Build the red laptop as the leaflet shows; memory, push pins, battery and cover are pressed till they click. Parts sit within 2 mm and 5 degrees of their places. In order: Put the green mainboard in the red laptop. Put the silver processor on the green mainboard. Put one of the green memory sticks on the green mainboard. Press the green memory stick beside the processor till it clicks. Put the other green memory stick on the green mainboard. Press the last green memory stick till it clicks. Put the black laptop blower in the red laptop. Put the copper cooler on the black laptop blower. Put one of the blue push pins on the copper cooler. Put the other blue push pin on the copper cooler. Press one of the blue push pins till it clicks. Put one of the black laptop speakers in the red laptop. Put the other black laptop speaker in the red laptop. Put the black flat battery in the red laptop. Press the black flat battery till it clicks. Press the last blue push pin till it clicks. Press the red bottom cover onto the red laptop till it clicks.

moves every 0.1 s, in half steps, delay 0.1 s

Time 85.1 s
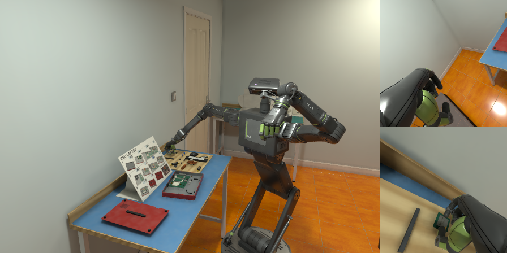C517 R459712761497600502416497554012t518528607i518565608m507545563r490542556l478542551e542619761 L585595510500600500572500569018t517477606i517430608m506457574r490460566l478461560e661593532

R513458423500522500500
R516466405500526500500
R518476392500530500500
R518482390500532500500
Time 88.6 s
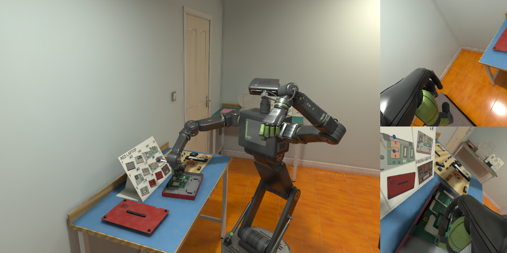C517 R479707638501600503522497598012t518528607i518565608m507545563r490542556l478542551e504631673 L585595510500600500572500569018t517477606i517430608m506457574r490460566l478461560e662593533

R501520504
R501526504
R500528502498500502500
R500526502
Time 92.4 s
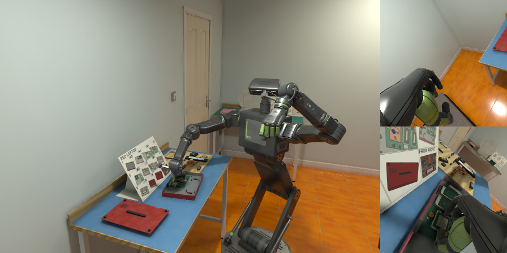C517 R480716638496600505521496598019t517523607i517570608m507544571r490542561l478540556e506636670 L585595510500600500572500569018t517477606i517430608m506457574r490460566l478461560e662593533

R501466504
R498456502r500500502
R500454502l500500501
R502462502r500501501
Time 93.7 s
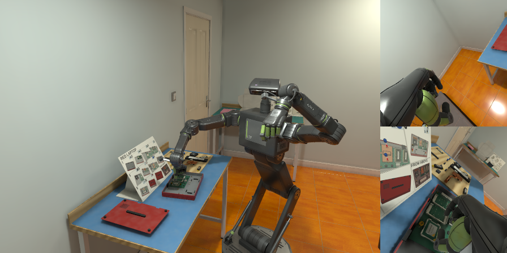C517 R483706644496600506521495598018t517523607i517570608m507543574r490540566l479539560e508630684 L589596516501600500572499570018t517477606i517430608m506457574r490460566l478461560e668593544

B460480504
B471485503
B487493501
hold
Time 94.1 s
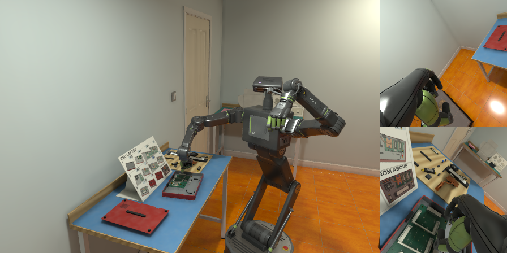C517 R491705661495600504520497598018t517523607i517570608m507543574r490540566l479539560e515630695 L599594536500600499571501570018t517477606i517430608m506457574r490460566l478461560e674593557

hold
R499500496
hold
hold
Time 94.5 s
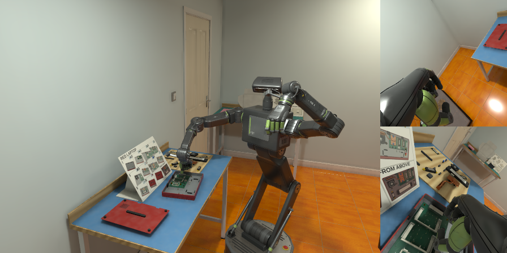C517 R490706658496600506520495598018t517523607i517570608m507543574r490540566l479539560e514630694 L596596531501600500571499570018t517477606i517430608m506457574r490460566l478461560e673593556

hold
hold
hold
hold
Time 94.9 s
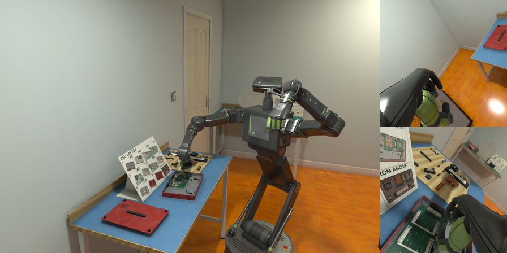C517 R491705660496600505520496598018t517523607i517570608m507543574r490540566l479539560e514630695 L598595533500600499571500570018t517477606i517430608m506457574r490460566l478461560e674593557

R509486521500496500500t499496500i499504499e493476521
R521472547500492500500e485460549
R529468572498488498500
R536476590500486498500
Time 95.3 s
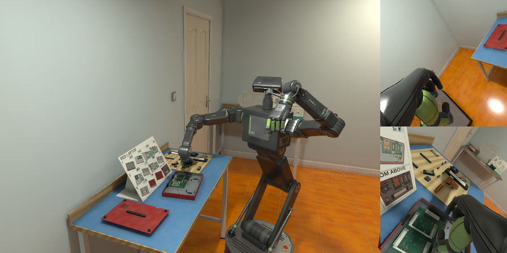C517 R493702665495600505516496599024t516520607i517573607m507543574r490540566l479539560e512624705 L598595532500600500571500570018t517477606i517430608m506457574r490460566l478461560e674593557

R539480599500484498500i500501500
R543484601500484498500
R544488603499484496500
R544492603501484496500
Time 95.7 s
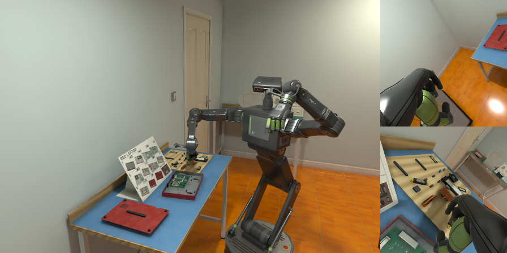C517 R501698686496600503504497600025t516519607i516574607m507543574r490540566l479539560e512620728 L598595533500600500571500570018t517477606i517430608m506457574r490460566l478461560e674593557

R544494603502482498500
R546496604502482498500
R546500604502484498500
R544502603502484498500
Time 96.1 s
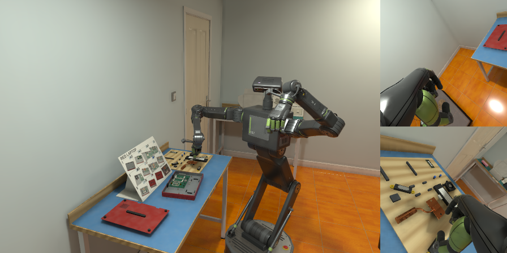C517 R511698708497600503491497600025t516519607i516574607m507543574r490540566l479539560e520620751 L598595533500600500571500570018t517477606i517430608m506457574r490460566l478461560e674593557

R542504603500482498500
R544508603500482498500 L502498502
R546514602502484498500
R543516601502484500500
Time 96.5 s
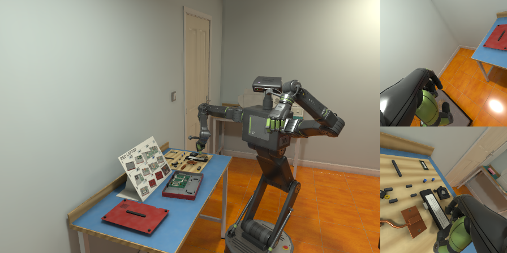C517 R520699730498600502478497598025t516519607i516574607m507543574r490540566l479539560e537621774 L597595533500600500571500570018t517477606i517430608m506457574r490460566l478461560e674593557

R541520597502484500500e594484573
R535524588502486500500e581470553 Le502498502
R528526567502488500500
R519526546500492500500
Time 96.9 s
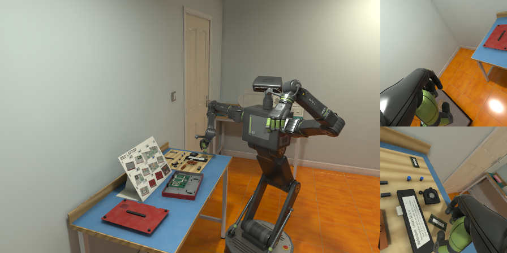C517 R527704748499600503468497595025t516519607i516575607m507543574r490540566l479539560e552618785 L598595533500600500571500570018t517477606i517430608m506457574r490460566l478461560e674593557

R510514523500496500500
R503504508
hold
hold
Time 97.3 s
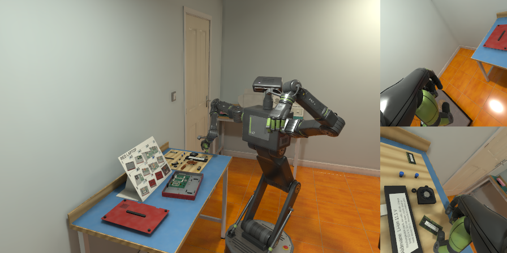C517 R530707754499600503464497593025t516519607i516575607m507543574r490540566l479539560e557616787 L598595533500600500571500570018t517477606i517430608m506457574r490460566l478461560e674593557

hold
hold
hold
R500500498
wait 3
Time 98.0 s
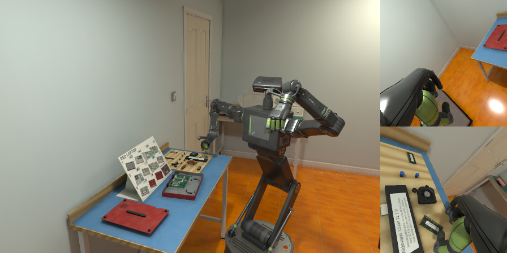C517 R530708754499600503465497593025t516519607i516575607m507543574r490540566l479539560e556616787 L598595533500600500571500570018t517477606i517430608m506457574r490460566l478461560e674593557

R502520502e476496487
R503542504500502500500e454502475
R502546502
R500538502
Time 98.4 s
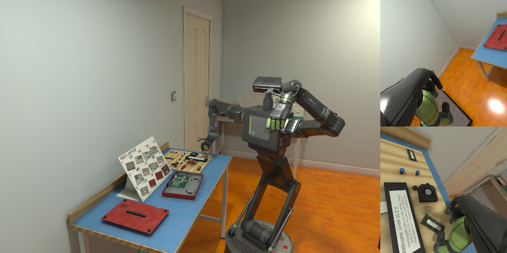C517 R530713754499600503465496594025t516519607i516575607m507543574r490540566l479539560e549617783 L598595533500600500571500570018t517477606i517430608m506457574r490460566l478461560e674593557

R500532502
R502526502
R502514500
hold
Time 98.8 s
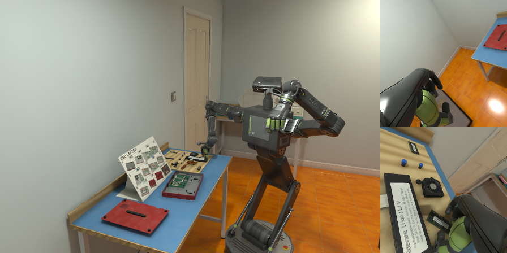C517 R530720754499600503465497594024t516520606i516575607m507543574r490540566l479539560e545619780 L598595533500600500571500570018t517477606i517430608m506457574r490460566l478461560e674593557

hold
Rt500499501
Rt501503501i501495500
hold
R500500502i500495500
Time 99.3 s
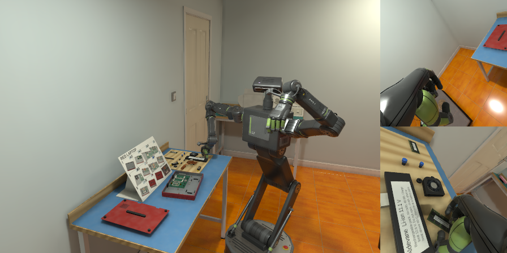C517 R530720754499600503465497594021t516521606i517571607m507543574r490540566l479539560e545619780 L598595533500600500571500570018t517477606i517430608m506457574r490460566l478461560e674593557

Rt500503500i500495500
Ri500495500
Rt501504500i501495500
Rt501504500i500501500
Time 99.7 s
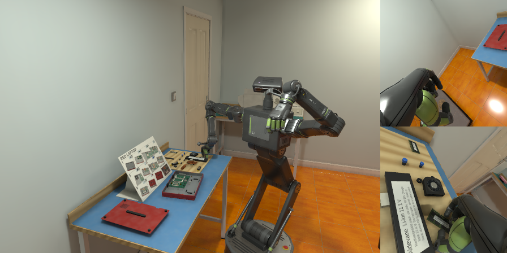C517 R530720754499600503465497594017t516523606i517565607m507543574r490540566l479539560e545619780 L598595533500600500571500570018t517477606i517430608m506457574r490460566l478461560e674593557

Rt501505500i500502500
hold
Rt501505500
Rt500501500
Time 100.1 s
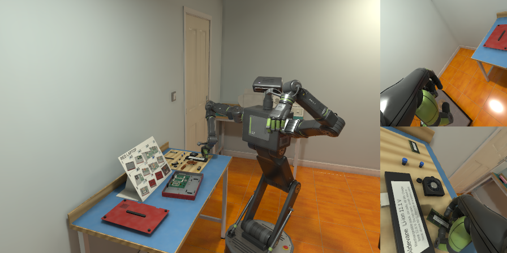C517 R530720754499600503465497594014t517526606i517568607m507543574r490540566l479539560e545619780 L598595533500600500571500570018t517477606i517430608m506457574r490460566l478461560e674593557

Rt500502499i500497499r500500499l500500499
Rt501504499i501495498m500500497r500500497l500500497
R500498502l501500497
R500490502m500500497r500500497
R500480502m500500497r500500497l501501497
R502468500i500495499m500500497
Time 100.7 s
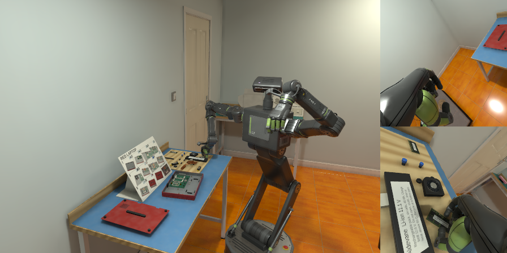C517 R530719754499600503466497594014t518526606i518567607m507543571r490540563l479539557e547618781 L598595533500600500571500570018t517477606i517430608m506457574r490460566l478461560e674593557

R502460498500502500500t500505498m500500497r500500497
R497458490500512500500m500500497r500500497l500500498
R491462481500522500500
R488472472500530500500m500500497r500501497l500500498
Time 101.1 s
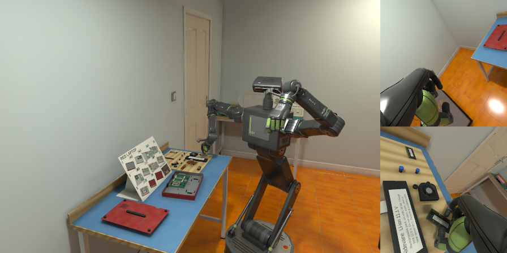C517 R529711753499600503471497596014t518526606i517567608m507544567r491540559l479540554e550616783 L598595533500600500571500570018t517477606i517430608m506457574r490460566l478461560e674593557

R485480466500536500500
R482484464500538500500
R482486464500538500500m500501498r499501499l500501499
R482488464500538500500
